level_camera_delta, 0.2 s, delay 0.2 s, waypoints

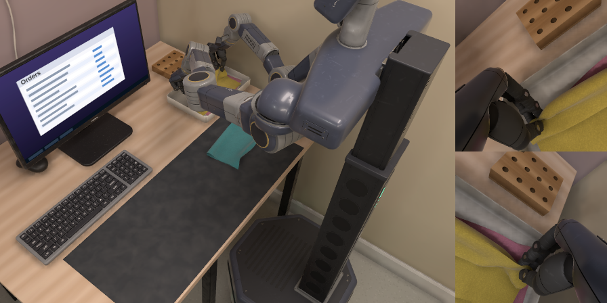R 8 1072 1421, 13 98 -16, -79 20 58, 0, tips 15 33 124, 24 45 124, 6 47 126, -10 43 56, -22 42 51. L -111 1073 1262, 19 98 -8, 79 -20 -58, 0, tips 15 -29 123, 23 -44 123, 6 -43 123, -10 -43 56, -22 -41 51. Base. Camera 1843, 3 74 67, 100 -4 0

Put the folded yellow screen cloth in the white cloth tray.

R496505503500500500500t503528488i495488494m498486492r500500500l501498501 L496507504500500500499t504475491i496511495m499510494r500500500l500500500 B500500499
